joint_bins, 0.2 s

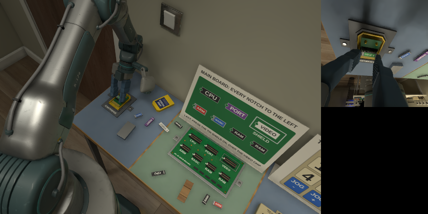R joints -20 65 86 4 58 -156, 481 180 42, -47 -12 -88, -7 -98 17, 34. Torso joints 266. Camera 62 -248 868, 49 27 -83, 56 -82 7

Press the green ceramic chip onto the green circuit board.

128 129 128 128 127 129 70 128
